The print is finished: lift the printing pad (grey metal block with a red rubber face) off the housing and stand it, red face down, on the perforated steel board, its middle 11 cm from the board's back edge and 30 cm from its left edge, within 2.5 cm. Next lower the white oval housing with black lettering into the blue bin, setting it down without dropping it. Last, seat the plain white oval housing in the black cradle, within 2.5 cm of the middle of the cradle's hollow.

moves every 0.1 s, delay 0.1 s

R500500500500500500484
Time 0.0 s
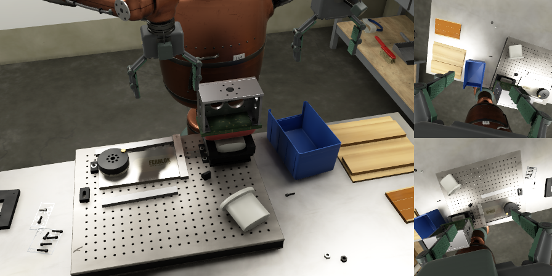C543 R472677486500600500402500480138e403626536 L574661502499600500402499479138e613614578

R504501504500504500500
R510502509500509500500
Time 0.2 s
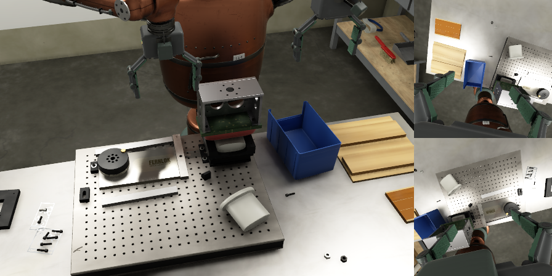C543 R472677486500600500402500480136e403626536 L574661502499600500402499479138e613614578

R520504518500518500500
R529506526500527500500
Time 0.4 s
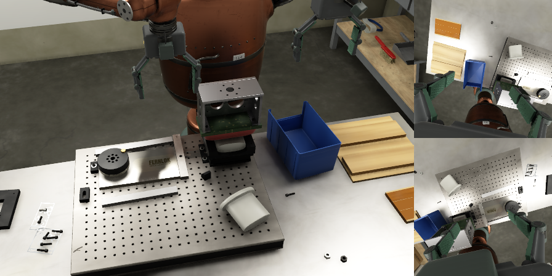C543 R474677487500600500401500485122e403626536 L574661502499600500402499479138e613614578

R537508533500535500500
R542509537500539500500e518486500
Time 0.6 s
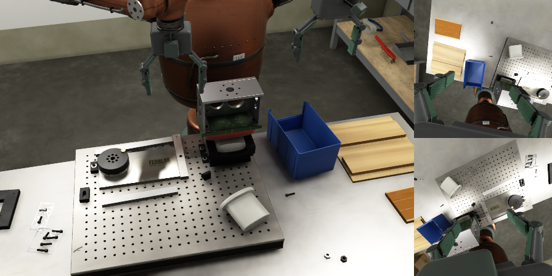C543 R478678492500600500400500501122e404625536 L574661502499600500402499479138e613614578

R544510539500541500500e522483501
R544510540500542500500
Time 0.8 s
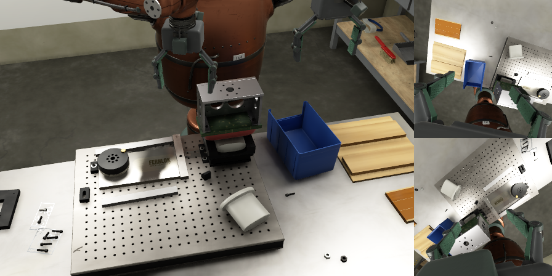C543 R485680497500600500402500522122e407623536 L574661502499600500402499479138e613614578

R545510541500543499500
R545510541500543499500 L500499501
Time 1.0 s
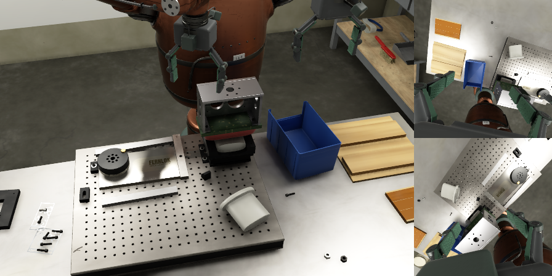C543 R492681504499600500410499544122e411620536 L574661502499600500402499479138e613614578

R544511540501543499500e531482502
R543512539501543499500
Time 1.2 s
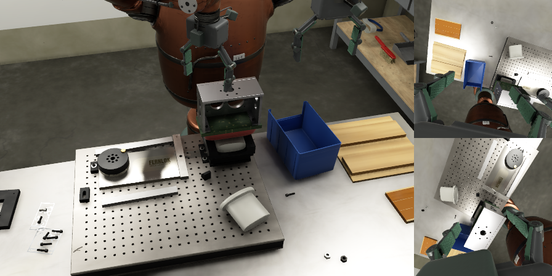C543 R500683510499600499423500564122e416618536 L574661502499600500402499479138e613614578

R539515535501542499500
R532519529500541499500
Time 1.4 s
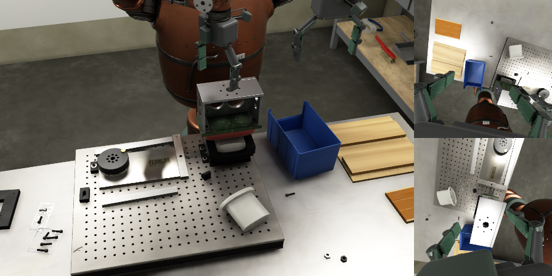C543 R507685516500600500440500580122e421615536 L574661502499600500402499479138e613614578

R522522521500535499500
R513521512500528499500e514494502
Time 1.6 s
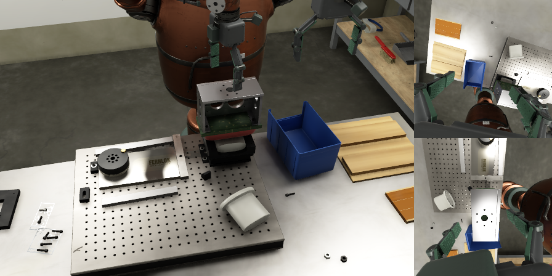C543 R512688520500600500460500591122e426612536 L574661502499600500402499479138e613614578

R506516506500518499500
R502509503500510500500
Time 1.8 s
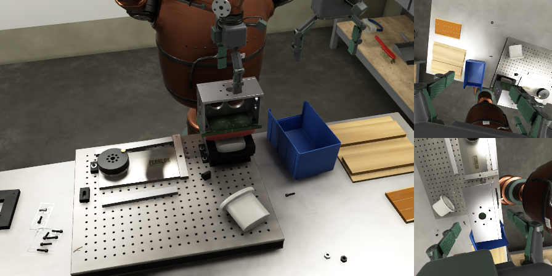C543 R514692522500600500474500597122e429611537 L574661502499600500402499479138e613614578

hold
hold
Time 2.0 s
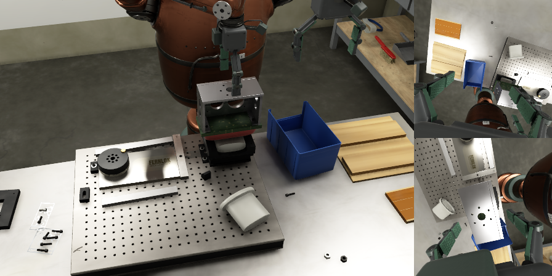C543 R514693523500600500479500598122e430611537 L574661502499600500402499479138e613614578

hold
hold
R500508500500500499489
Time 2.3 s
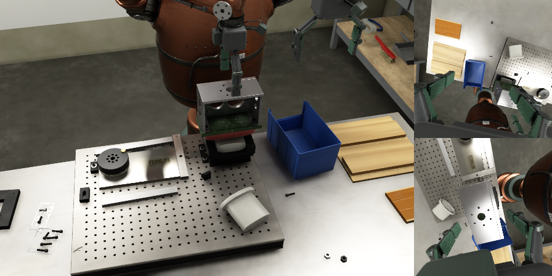C543 R514693523500600500480500598122e430611537 L574661502499600500402499479138e613614578

R500516500
R500525500
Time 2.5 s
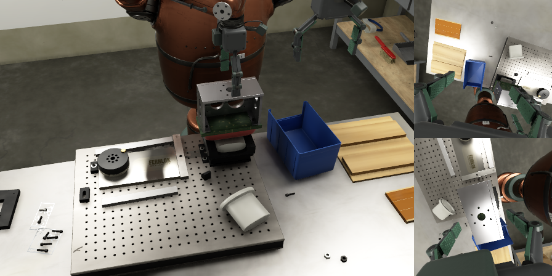C543 R514694523500600500480500598120e430611537 L574661502499600500402499479138e613614578

R500528500
R500524500
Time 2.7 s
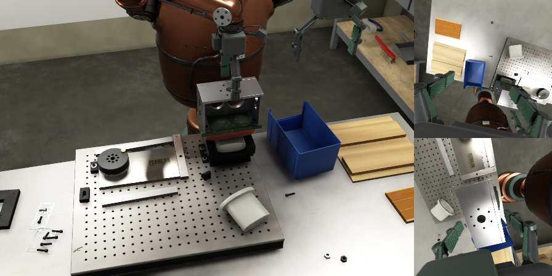C543 R514698523500600500480500598111e430612536 L574661502499600500402499479138e613614578

R500518500
R500510501
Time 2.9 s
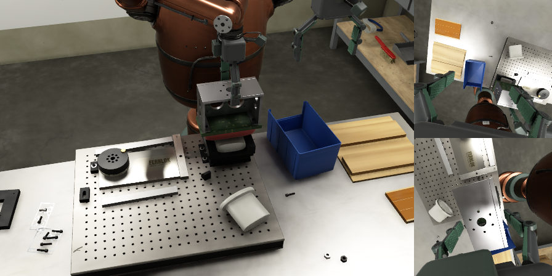C543 R514702522500600500480500598111e431614534 L574661502499600500402499479138e613614578

hold
hold
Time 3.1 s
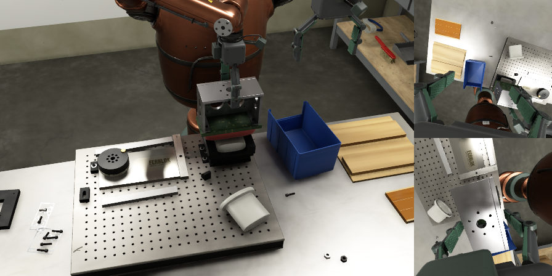C543 R514704522500600500480500598111e431615534 L574661502499600500402499479138e613614578

R500500500500500500464
R500500500
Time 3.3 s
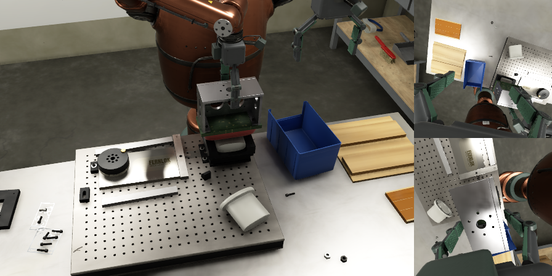C543 R514704523500600500480500598111e431615533 L574661502499600500402499479138e613614578

hold
hold
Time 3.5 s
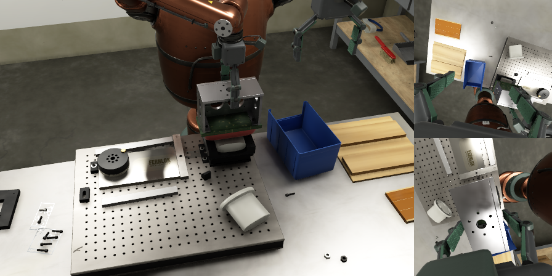C543 R514704522500600500480500598101e431615533 L574661502499600500402499479138e613614578

hold
hold
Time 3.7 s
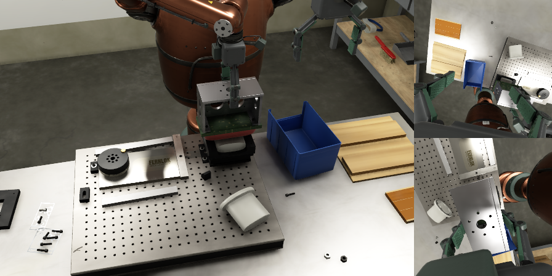C543 R514704522500600500480500598090e431615533 L574661502499600500402499479138e613614578

hold
hold
